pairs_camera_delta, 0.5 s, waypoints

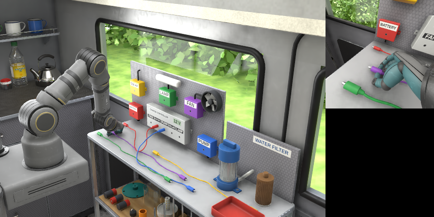R -232 122 1735, -33 62 71, 79 -23 57, 4, tips 14 26 90, 15 49 91, 5 36 61. Base. Camera 747, -1 -93 -37

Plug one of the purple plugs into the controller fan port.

position x=+0 y=+0 z=+0 grip=-4 thumb thumb_x=+2 thumb_y=+16 thumb_z=-7 index index_x=+3 index_y=-14 index_z=-9 middle middle_x=+0 middle_y=+0 middle_z=-6
